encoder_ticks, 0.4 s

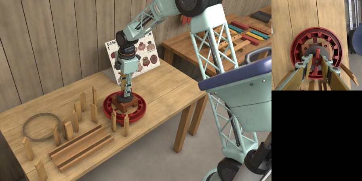R joints 1 30 106 0 44 103, 750 -19 180, 0 0 -100, -97 25 0, 29. Torso joints 23. Base. Camera -66 687 1096, 55 -53 -64, -66 -75 6
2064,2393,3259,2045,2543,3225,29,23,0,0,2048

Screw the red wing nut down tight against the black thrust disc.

2066,2392,3261,2050,2538,3518,0,23,0,0,2048
